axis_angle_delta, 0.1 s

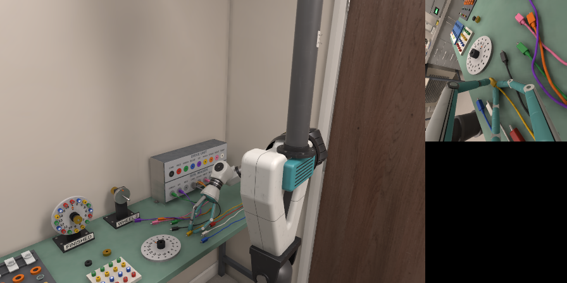R 431 -124 13, -6 74 -67, 5 -67 -74, 14, tips 0 -22 199, 8 4 200, -8 4 200. Base. Camera -272 614 716, 61 -74 -29, -77 -64 2

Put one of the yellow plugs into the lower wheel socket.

position: 0.0 0.0 0.0; gripper: 0.0; thumb: 0.0 0.0 -0.1; index: -1.4 -0.4 -0.4; middle: 1.5 -0.3 -0.5
base: 0.0 0.0 0.0
